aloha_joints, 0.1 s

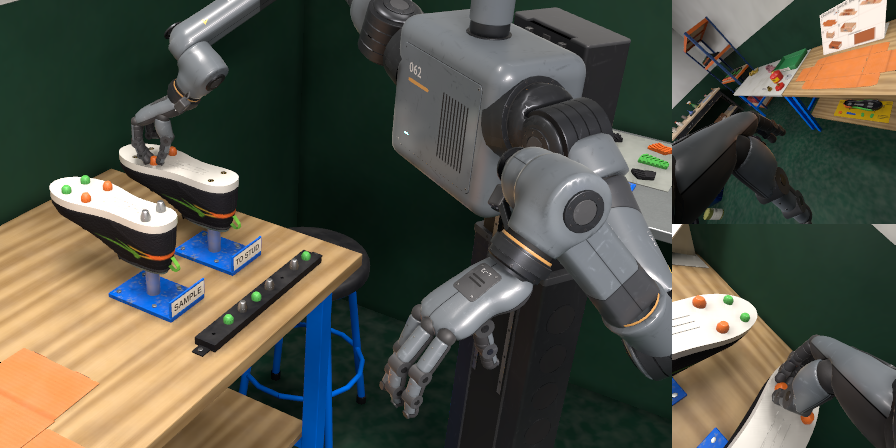R joints 93 119 -120 112 -123 43 -106, 429 -519 196, 1 1 -100, 71 -70 0, 9, tips 17 34 124, 25 59 124, 6 60 125, -13 40 64. L joints -6 51 42 131 65 -102 10, 412 472 383, 0 0 -100, -100 0 0, 96, tips 17 13 122, 29 -106 123, 6 -107 125, -18 -107 121. Torso joints 747. Base. Camera 879 1078 978, -42 -77 -49, -89 45 5
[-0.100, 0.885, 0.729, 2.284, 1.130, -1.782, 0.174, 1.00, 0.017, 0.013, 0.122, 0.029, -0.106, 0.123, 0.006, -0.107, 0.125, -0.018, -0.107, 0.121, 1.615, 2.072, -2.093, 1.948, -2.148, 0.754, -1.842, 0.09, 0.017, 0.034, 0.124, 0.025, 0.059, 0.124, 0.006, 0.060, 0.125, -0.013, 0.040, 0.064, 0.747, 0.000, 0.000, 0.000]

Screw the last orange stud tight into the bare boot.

[-0.098, 0.887, 0.725, 2.283, 1.128, -1.781, 0.176, 1.00, 0.017, 0.013, 0.122, 0.029, -0.106, 0.123, 0.006, -0.107, 0.125, -0.018, -0.107, 0.121, 1.609, 1.914, -2.058, 1.913, -2.145, 1.088, -1.352, 0.00, 0.018, 0.045, 0.121, 0.025, 0.054, 0.123, 0.006, 0.054, 0.123, -0.013, 0.040, 0.062, 0.747, 0.000, 0.000, 0.000]
